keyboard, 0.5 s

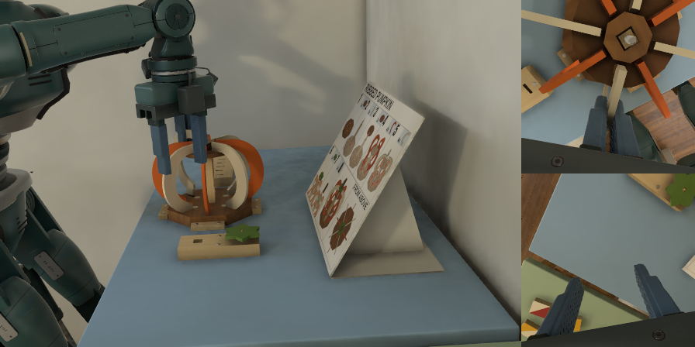R -130 226 831, 0 100 0, 69 0 72, 58. L -187 294 1269, 0 100 -1, -70 0 -72, 6. Base. Camera 455, -2 29 96, 100 6 0

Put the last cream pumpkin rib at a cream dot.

L> f12 x6
